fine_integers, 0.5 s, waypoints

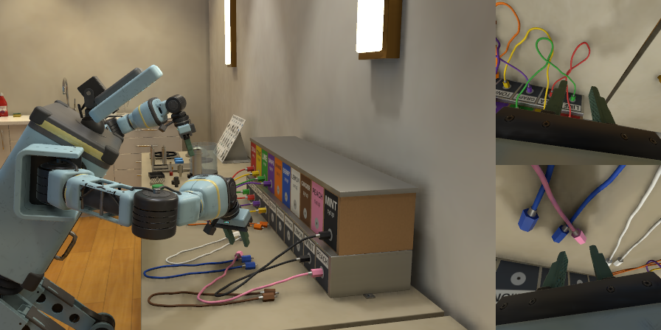R 560 -155 59, 31 40 -86, -79 62 0, 38. L 477 484 229, 26 0 -96, -1 100 -1, 38. Base. Camera 309 -1543 557, 19 96 -19, 98 -20 -1
55994,-15517,5922,-11617,23806,3132,3833,47685,48408,22903,-188,28744,-57,3792,0,0,0

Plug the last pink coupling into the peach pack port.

56653,-14015,2930,-12151,23665,3300,3133,47687,48410,22895,-190,28745,-58,3792,-15,-2,-3
